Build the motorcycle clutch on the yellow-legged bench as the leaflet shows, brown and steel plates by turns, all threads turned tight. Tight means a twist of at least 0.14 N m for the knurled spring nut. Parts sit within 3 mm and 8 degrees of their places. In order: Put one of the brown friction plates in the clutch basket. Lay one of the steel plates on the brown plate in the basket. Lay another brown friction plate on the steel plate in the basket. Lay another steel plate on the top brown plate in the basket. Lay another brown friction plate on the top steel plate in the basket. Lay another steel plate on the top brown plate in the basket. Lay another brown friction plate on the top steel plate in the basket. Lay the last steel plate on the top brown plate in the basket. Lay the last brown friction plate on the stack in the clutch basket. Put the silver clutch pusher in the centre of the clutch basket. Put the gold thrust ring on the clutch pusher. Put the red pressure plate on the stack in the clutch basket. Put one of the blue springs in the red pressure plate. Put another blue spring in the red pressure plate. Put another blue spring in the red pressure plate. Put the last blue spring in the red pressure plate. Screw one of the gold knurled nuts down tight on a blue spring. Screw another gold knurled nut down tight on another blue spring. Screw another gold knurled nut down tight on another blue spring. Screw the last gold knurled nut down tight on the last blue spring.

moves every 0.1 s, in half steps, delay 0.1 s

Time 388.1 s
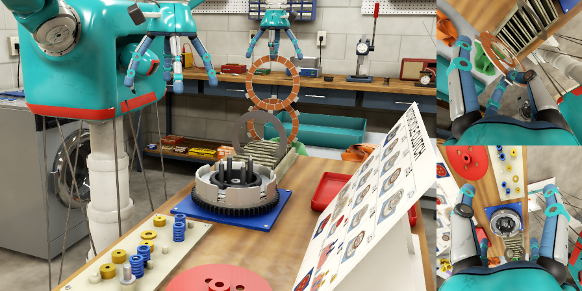C516 R481521431500600500477500597126t500427623i572500623m500572623r428500623e410460416 L541513559498600492465492407000t500505622i577500621m500495622r424500622e509450627

L485462467455490515500e499510544
L483490463449488516500
L481506463449488516500
L479516461449488516500
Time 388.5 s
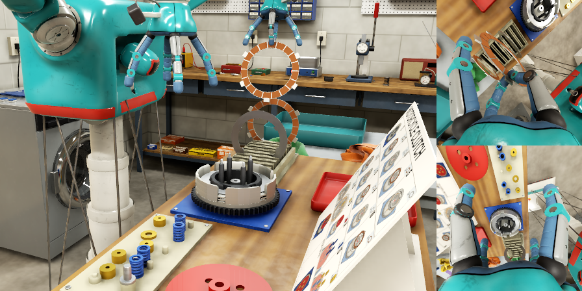C516 R481521431500600500477500597126t500427623i572500623m500572623r428500623e410460416 L538509550489590457476456414000t500505622i576500622m500495622r424500622e510454637

L479518457449488516500
L477522456449488516500
L474526454449488516500
L470532448449486514500
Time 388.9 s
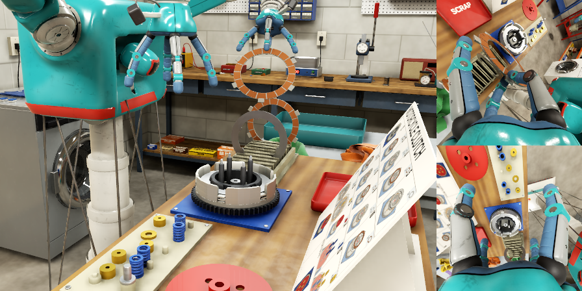C516 R481521431500600500477500597126t500427623i572500623m500572623r428500623e410460416 L533514539486566426490424435000t500505622i576500622m500495622r424500622e514467645

L463538441451482510500
L457546433452476506500
L451550430456472503500
L446552428464468499500e530534426
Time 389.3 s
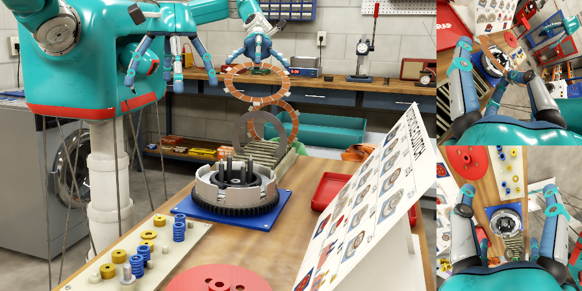C516 R481521431500600500477500597126t500427623i572500623m500572623r428500623e410460416 L525524524498536407503407464000t500505622i576500622m500495622r424500622e520480642

L444554428470466496500e530528397
L447556430477462494500e525540374
L447556430483460491500e513558357
L449556430487458489500
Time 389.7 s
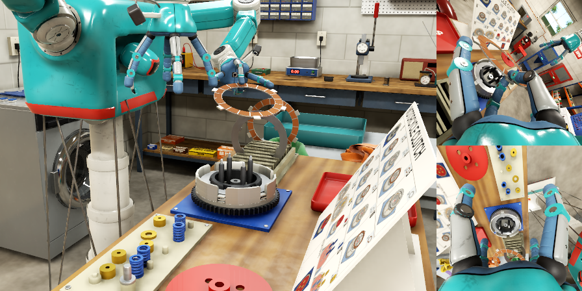C516 R481521431500600500477500597126t500427623i572500623m500572623r428500623e410460416 L513537508524518405506402483000t500505622i576500622m500495622r424500622e525489615

L451556430487458489500
L450556428487460489500
L453558429487462491500
L462566445487468493500e435602405
